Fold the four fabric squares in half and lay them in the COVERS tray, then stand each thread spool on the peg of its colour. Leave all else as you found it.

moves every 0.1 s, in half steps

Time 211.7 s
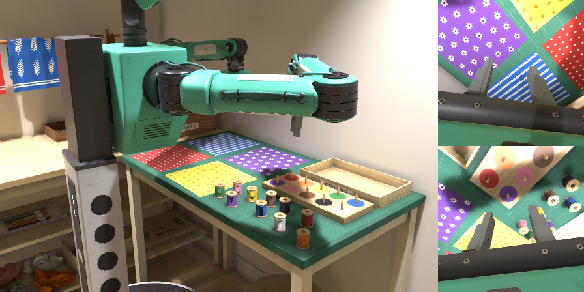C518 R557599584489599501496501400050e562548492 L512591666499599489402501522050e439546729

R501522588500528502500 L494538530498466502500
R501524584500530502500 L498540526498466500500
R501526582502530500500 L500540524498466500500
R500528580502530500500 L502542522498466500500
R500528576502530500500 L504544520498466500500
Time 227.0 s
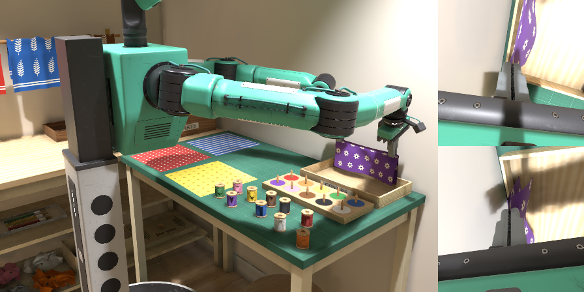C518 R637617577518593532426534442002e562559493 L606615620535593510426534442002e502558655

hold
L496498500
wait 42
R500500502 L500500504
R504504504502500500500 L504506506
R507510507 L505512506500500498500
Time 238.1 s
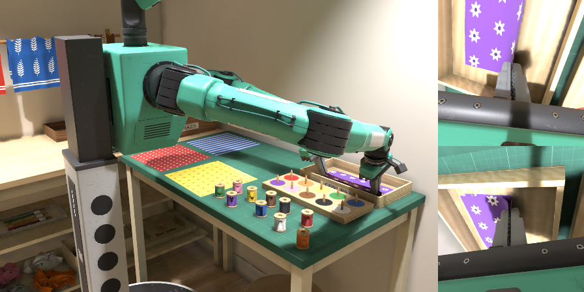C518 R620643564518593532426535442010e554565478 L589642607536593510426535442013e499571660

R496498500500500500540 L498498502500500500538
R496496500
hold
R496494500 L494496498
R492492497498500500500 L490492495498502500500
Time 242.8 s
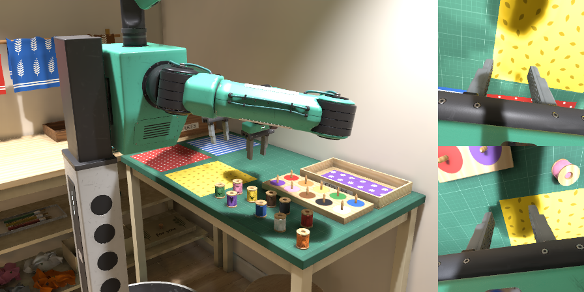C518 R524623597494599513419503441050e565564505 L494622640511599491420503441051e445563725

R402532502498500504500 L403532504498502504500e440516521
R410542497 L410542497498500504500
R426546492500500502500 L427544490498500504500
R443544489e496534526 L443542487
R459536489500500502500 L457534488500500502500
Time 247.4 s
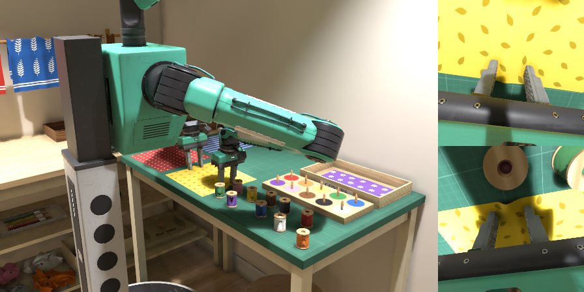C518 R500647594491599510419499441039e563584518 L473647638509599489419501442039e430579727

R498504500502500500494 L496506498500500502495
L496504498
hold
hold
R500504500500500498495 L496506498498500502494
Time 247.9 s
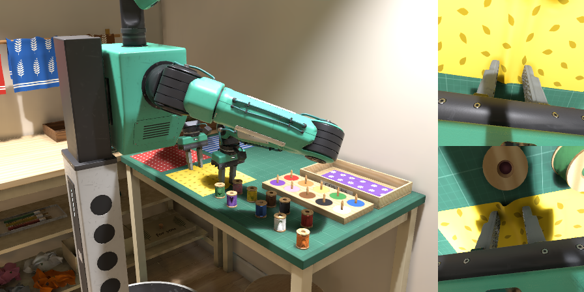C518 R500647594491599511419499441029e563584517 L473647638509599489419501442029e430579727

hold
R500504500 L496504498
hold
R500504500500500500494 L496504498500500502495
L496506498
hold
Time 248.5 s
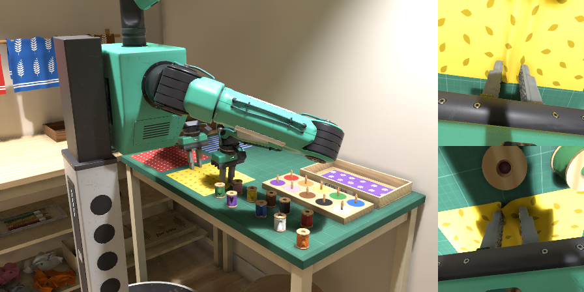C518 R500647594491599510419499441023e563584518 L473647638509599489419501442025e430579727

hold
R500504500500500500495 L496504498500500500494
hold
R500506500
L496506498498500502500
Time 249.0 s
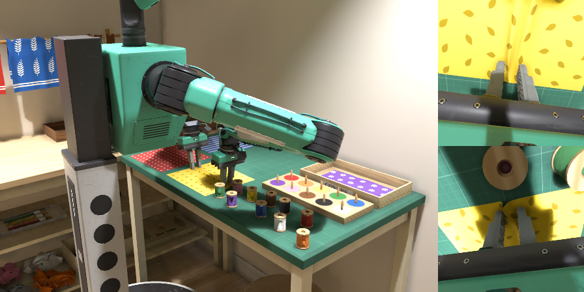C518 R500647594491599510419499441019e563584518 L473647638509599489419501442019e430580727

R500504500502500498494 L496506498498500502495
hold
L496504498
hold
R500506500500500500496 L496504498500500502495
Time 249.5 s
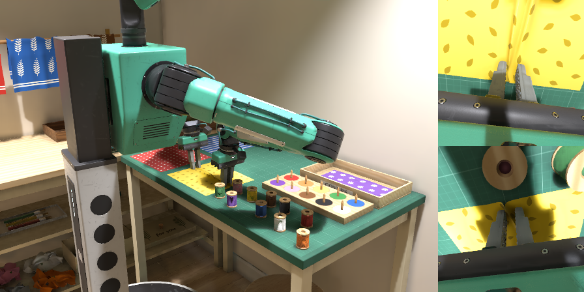C518 R500647594492599511419499441009e563584518 L473647638509599489419501442009e430579727

hold
R500504500 L496506498
hold
R500504500500500500497 L496506498500500500497
L496504498
R500506500500500500504 L498504498500500502504
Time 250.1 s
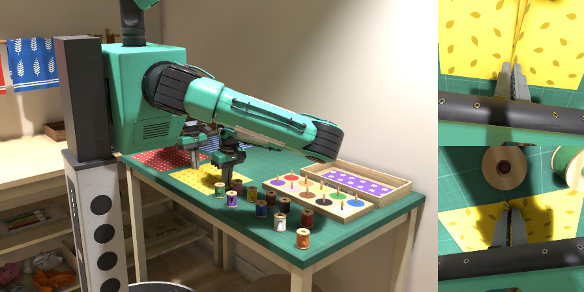C518 R500647594491599510419499441003e563584518 L473647638509599489419501442003e430580727

hold
R500504500500500500495 L498506500498500500495
hold
L498504500500500500500
hold
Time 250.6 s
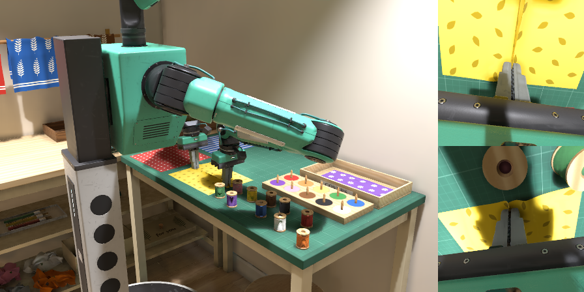C518 R500647594491599510419499441002e563584518 L472647638508599489419500442002e430580727

R500506500
L498506500
hold
hold
hold
R502494500 L500494500
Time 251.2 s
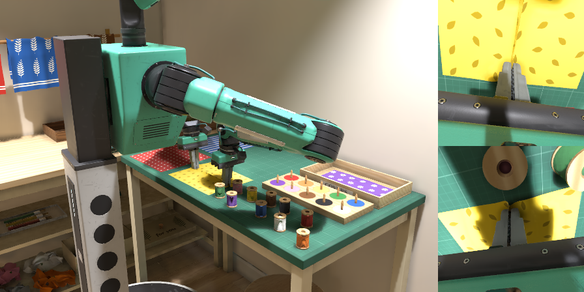C518 R500647594491599510419499441002e563584518 L472647638508599489419500442002e430580727

R502480500 L500480502
R504460502502502498500 L502462502
R506448504 L504448504
R508444505 L507442507
R511444507 L509444507
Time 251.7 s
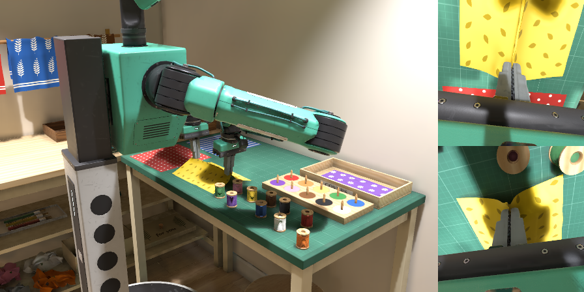C518 R502636595492599511419500442002e565579518 L474636639508599489419500442002e430574729

R513444507 L513446509502498500500
R515444507500500498500 L515446509e512456505
R517446509 L517448507502500498500e509458507
R519448510502500498500 L521450510
R525450512e509460493 L527452512502500498500
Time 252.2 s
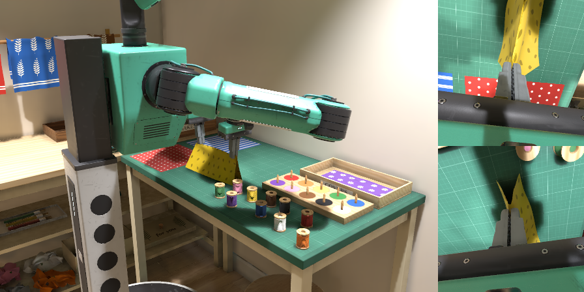C518 R507622598493599512419502442002e567570519 L479622642509599490419502441002e432564730

R531454513502500498500 L531454513
R537458513 L535460511502500498500
R541462511502498496500 L539464509502500496500
R545468510 L543466510502498496500
R547470510502498496500 L545470510502498496500
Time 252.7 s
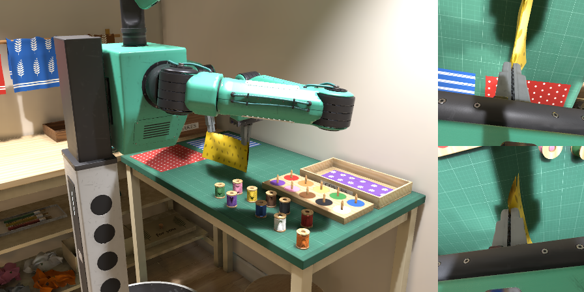C518 R519612601495599514419504441002e568561515 L490611645512599491420504441002e436557730

R547474510 L548474508502498496500
R549478510502500496500 L546478508
R542484507502500496500 L538484507502500496500
R530490504 L528490504
R514494503 L514494501
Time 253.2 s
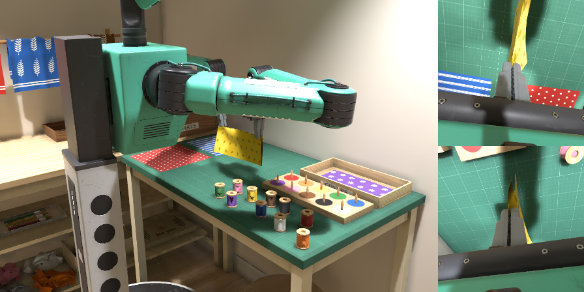C518 R530608604497599515420507441002e567558512 L500607647514599493420507440002e441554728

R504496500
hold
hold
hold
hold
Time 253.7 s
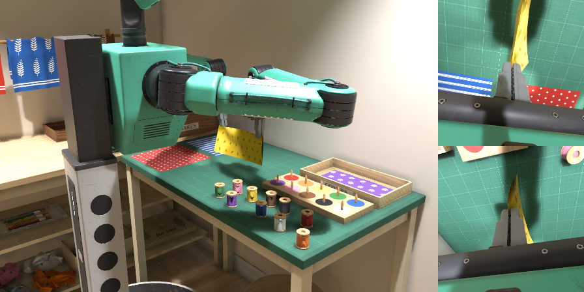C518 R530607604497599515420507441002e567558511 L500607647514599493420507440002e441554728

hold
hold
hold
hold
hold
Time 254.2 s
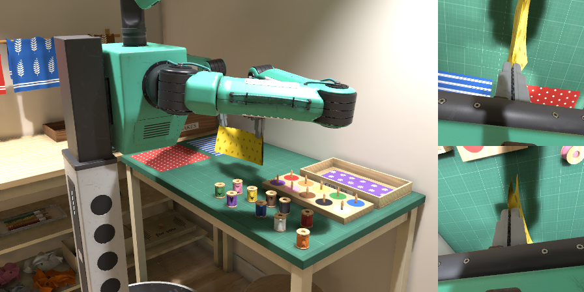C518 R530607604497599515420507441002e567558511 L500607647514599493420507440002e441554728

hold
R506498498 L506498500
R516496499500498498500 L516496499502498500500
R528496498502498498500 L528494498502498498500
R538494499 L538494499e525492488
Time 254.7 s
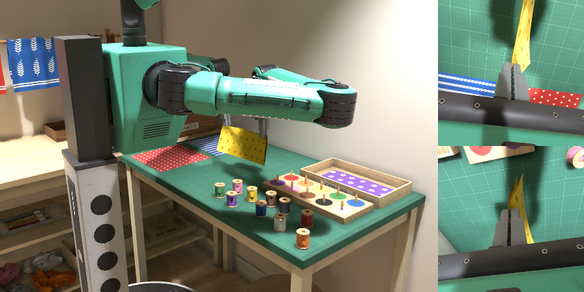C518 R534607604498599516420508440002e567558510 L505607647514599494421508440002e444554727

R548492498502500498500 L546492498502500496500e531490484
R558492497502500496500 L556490497504500496500e540492481
R569492494502498494500 L567490493504500494500e546496476
R579490492502498494500 L575490492502498494500e546494476
R581492490504500494500e492494471 L579492490502498494500
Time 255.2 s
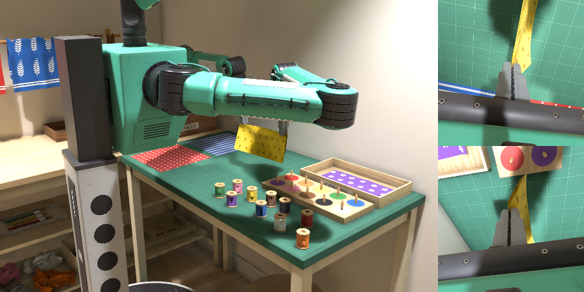C518 R553605603501598518421512440002e566557503 L522605646517598496421511439002e454551722

R581494488504500494500e492492473 L581492490504498494500
R581492487504498494500 L579490488505500492500
R579496486502498494500 L577496486505500492500
R581494487502500494500 L580494484504498494500
R580494484504500494500 L580494484504498494500
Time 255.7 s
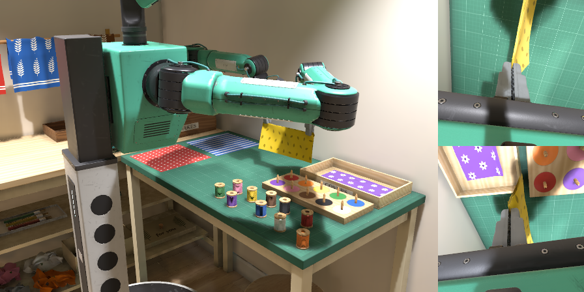C518 R575604599505598522422517439002e564555497 L544603642521598500422517439002e468549712

R580494480504500494500 L580494482505500492500
R578494480504500494500 L578496480505500492500
R578496478502500494500 L578498478505500492500
R578498476502500494500 L578498478
R576498474504500494500 L576498474502500494500
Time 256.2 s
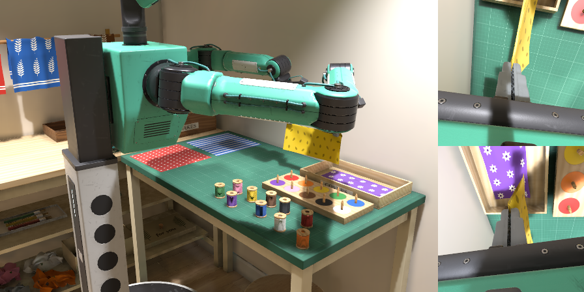C518 R597604593509596525423523440002e562556493 L566603636525597503423522440002e481549699

R575498470504500494500 L575498470505500492500
R571498466502500494500 L573500466505500492500
R571498464502500494500 L571500464505500492500
R571500464504500494500 L571502464505500492500
R571502464504500494500 L573502464505500492500
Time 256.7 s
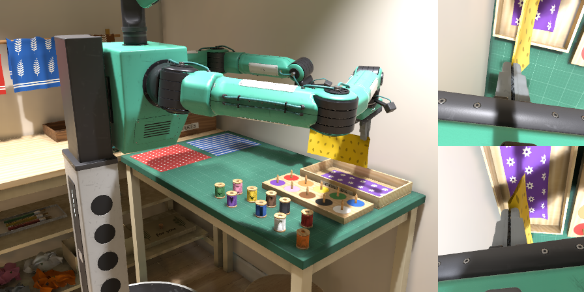C518 R617605584513595528425528441002e561557490 L586603627530595507425528441002e493549681

R573504466504500494500 L573504464502500494500
R571506470502500494500 L573506468504500494500
R564512479502500494500e509500519 L566510479505500492500
R553516488502502494500e508504521 L555516488505500492500
R538522497502502494500 L540524497502500494500
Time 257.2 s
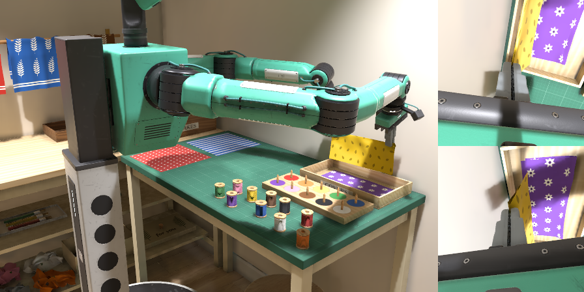C518 R635608578517593531426533442002e562557493 L604607621534594510426533442002e501552659

R522528502502500496500 L526528502
R512526501 L512528503500500496500
R508518503 L506518502
R502508502 L502508502
R498500502
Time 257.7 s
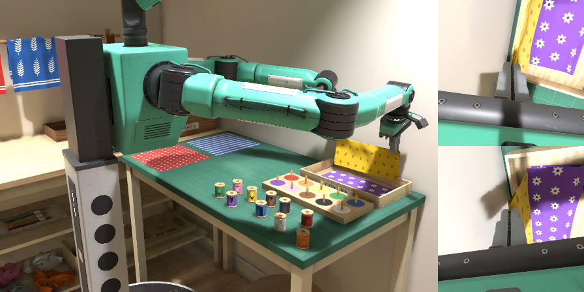C518 R638614578518593532426534442002e563560495 L607613621535593510426534442002e502556653

hold
hold
hold
hold
R496494502 L494496502
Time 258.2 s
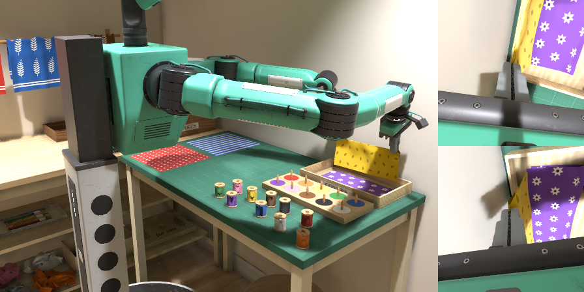C518 R638614578518593532426534442002e563560495 L607613621535593510426534442002e502556653

L492496501
hold
hold
hold
hold
hold
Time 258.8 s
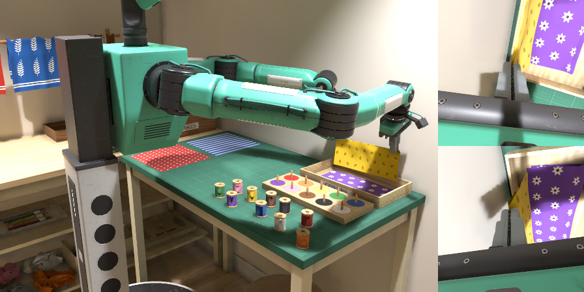C518 R638614578518593532426534442002e563560495 L607613621535593510426534442002e502555654

hold
hold
hold
hold
hold
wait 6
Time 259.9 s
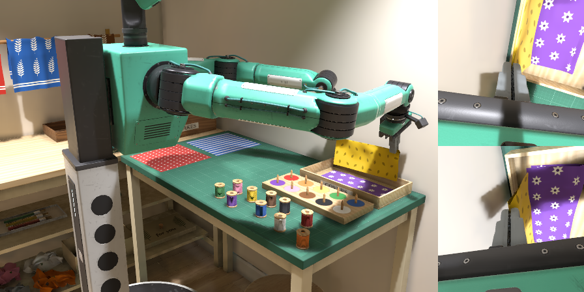C518 R638614578518593532426534442002e563560495 L607613621535593510426534442002e502555654

hold
hold
hold
hold
hold
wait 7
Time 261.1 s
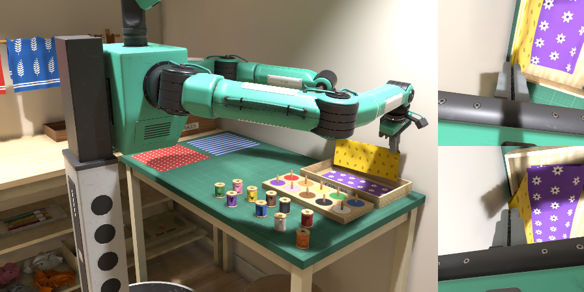C518 R638614578518593532426534442002e563560495 L607613621535593510426534442002e502555654

hold
hold
hold
hold
hold
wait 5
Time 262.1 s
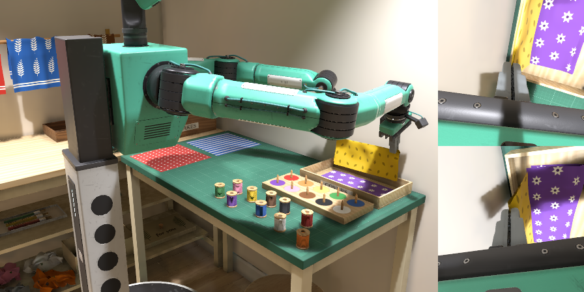C518 R638614578518593532426534442002e563560495 L607613621535593510426534442002e502555654

hold
hold
hold
hold
hold
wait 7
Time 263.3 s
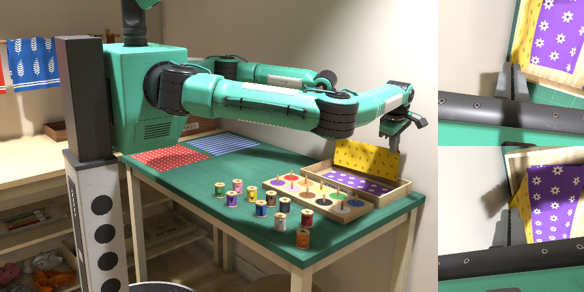C518 R638614578518593532426534442002e563560495 L607613621535593510426534442002e502555654

hold
hold
hold
hold
hold
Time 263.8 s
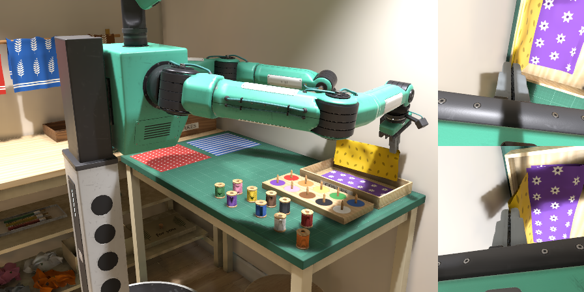C518 R638614578518593532426534442002e563560495 L607613621535593510426534442002e502555654

hold
hold
hold
hold
hold
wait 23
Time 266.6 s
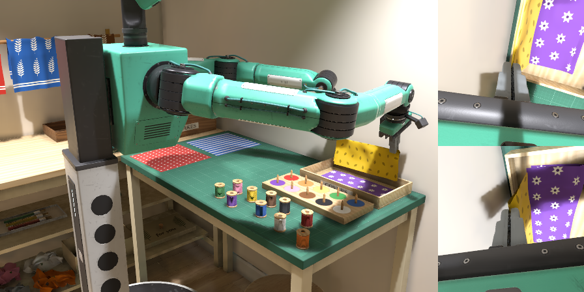C518 R638614578518593532426534442002e563560495 L607613621535593510426534442002e502555654

hold
hold
R498502502 L498504502
R500508504 L498510502
R500516502 L498516502502502500500
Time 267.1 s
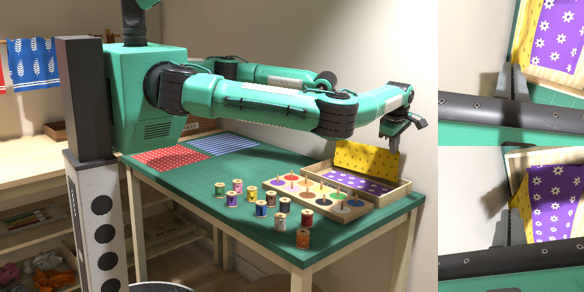C518 R638615578518593532426534442002e563560496 L607614621535593510426534442002e502556654

R500522500 L498520502
R498524500 L496522500
R494524498 L494522498
R488520495 L488520495
R485516491 L483518491
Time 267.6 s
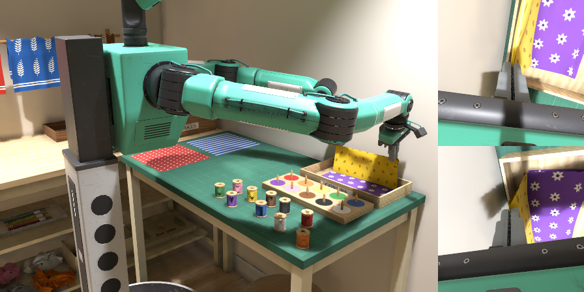C518 R638621578518593532426534442002e563563495 L607620621535593510426534443002e502559653

R481514488 L479516490
R481514488 L479514488
R483516489 L481514488
R483516489 L481516490
R481516488 L481518490
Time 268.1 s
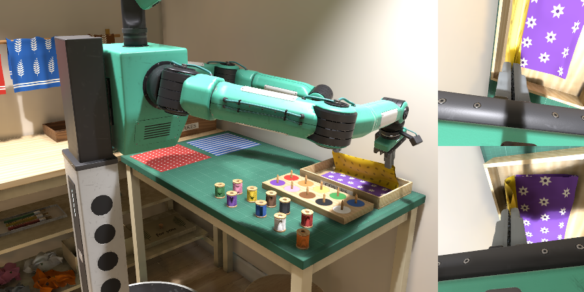C518 R634626575518593532426534442002e561564491 L602625617535593511426535443002e501562656

R481516488 L481516488498500500500
R481516486 L479516486
R483516487 L479514488
R481516488 L481514488
R481514488 L481514488
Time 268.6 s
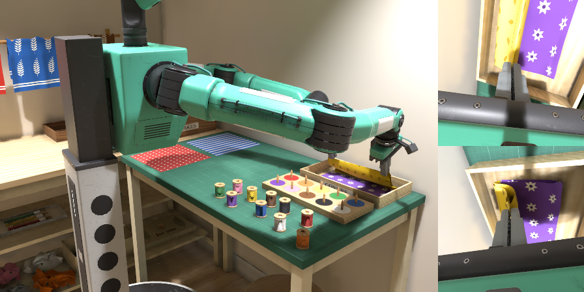C518 R629631571518593532426534442002e558566486 L598630614535593510426534442002e500564658

R481514488 L481516488
R483514489 L481516488
R483516489 L481516488
R481516486 L479516488
R481514486 L481514488
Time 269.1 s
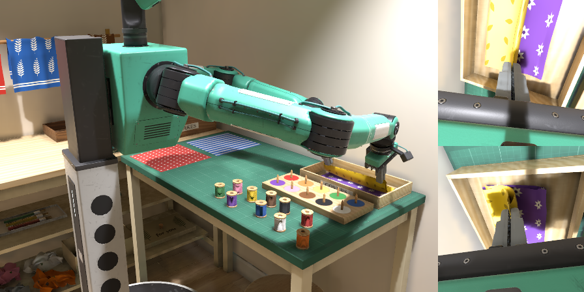C518 R625636568518593532426534442002e556567482 L594635611535593510426534442002e500566659

R481514488 L481514488
R483516489 L481516488
R483516489 L481516490
R487510493 L485512491
R488508495 L488508495
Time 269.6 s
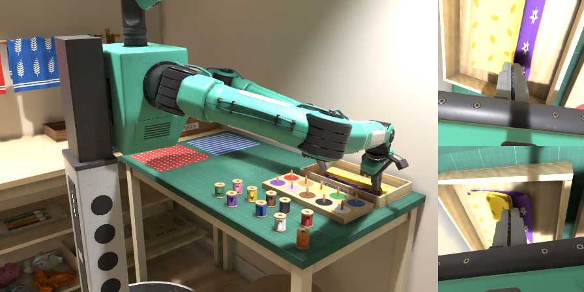C518 R621640565518593532426534442002e554568478 L590639608536593510426535442002e499568660

L492504497
hold
R498496500
hold
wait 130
R496496498 L494496500
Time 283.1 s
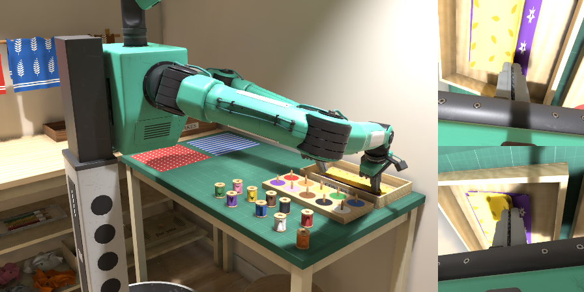C518 R621641564518593532426534442002e554568478 L589640607535593510426534442002e499569660

R494496496 L492496497
R490496495 L490494495
R489494493 L489494493
R489494493500502500500 L489494493
R489494493 L489494493500500502500
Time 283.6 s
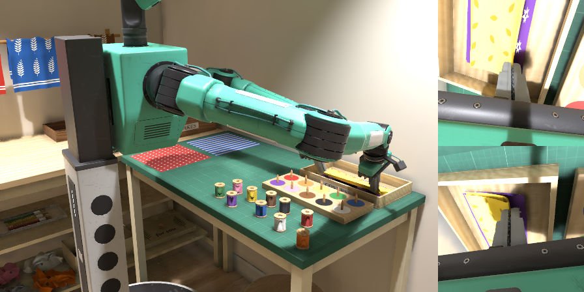C518 R619640563518593532426534442002e553567476 L587639606536593510426535442002e499568660

R488494495 L488496495
R492494495 L490496497
hold
hold
hold
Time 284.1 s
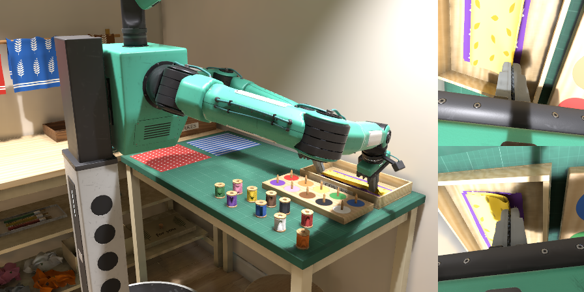C518 R618640562518593532426534442002e552567475 L586639605535593510426534442002e499568661

hold
hold
hold
hold
hold
R496498500
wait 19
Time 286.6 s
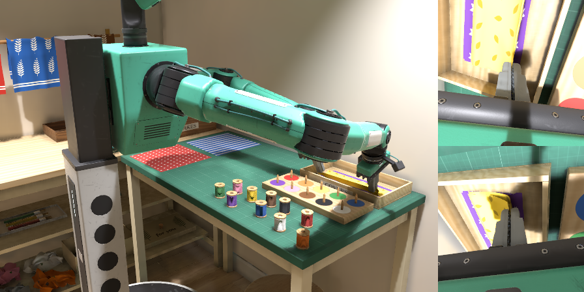C518 R617640562518593532426534442002e552567474 L586639605535593510426534442002e499568661

R498496500500500498528 L498498500500500498528
hold
L496498500500500500500
hold
L496496500
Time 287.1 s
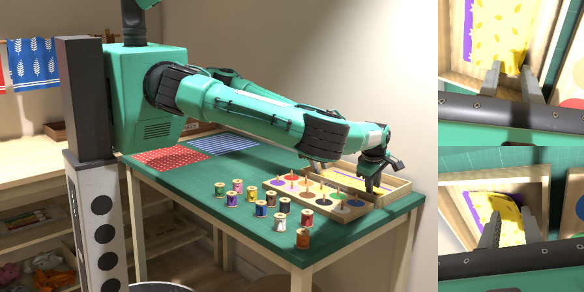C518 R618640562519593532426535443030e552566474 L586639605535593510426534442030e499568661

R494492500 L494492500
R490488497 L492488497500500498500
R488480495 L490480495
R489474493 L488474495
R491466493 L488466495
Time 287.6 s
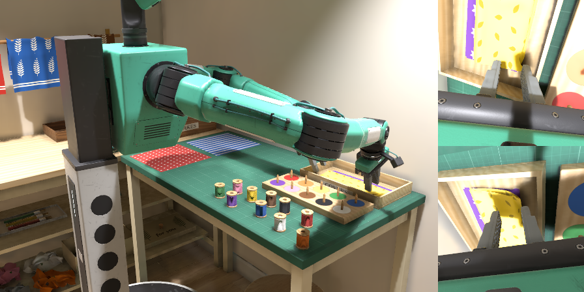C518 R616636560519593532426535443030e550565472 L584634604536593510426535442030e499566662

R489462493500500500520e497484492 L489464493498500500520
R488460497e500482496 L488462497
R488460501498500502500 L488460501498500502500
R483464509496500506500 L485462509498500506500
R481466513495500508500 L481466514495500508500
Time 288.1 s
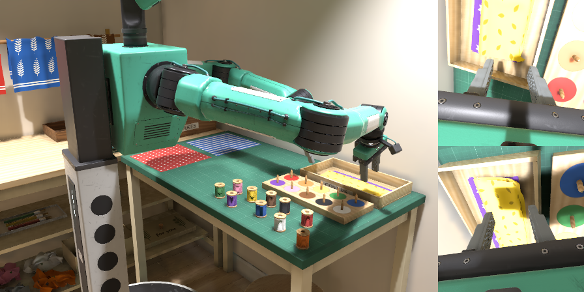C518 R613626561516594530425532442050e550561470 L582625604533594508425531442050e499561665

R481472514496498506500 L483474515496500506500
R483478515496500506500 L483480513496500506500
R487484511496500506500 L487484511496500506500
R491488507 L489488507
R494492505
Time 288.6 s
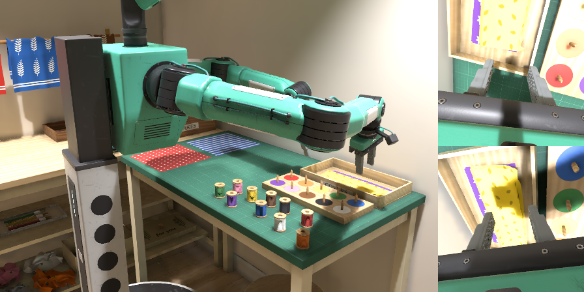C518 R610622563512595527424527441050e552560473 L579621607529595505424526441050e497559670

R496496502498500500500 L496498502
hold
hold
hold
R496496502 L496496502
R494494504 L487490509500500502500
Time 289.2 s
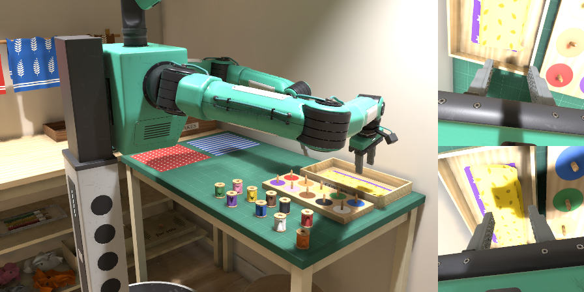C518 R610622564512596526424526441050e552560473 L578621607529595505424526441050e497559671

R490494505500500502500 L476484518500498504500
R485492511 L464476529502496506500
R481488514498500502500 L453470538503496508500
R474486520498500502500 L442462549503496510500
R468486527498500504500 L433458557503496512500
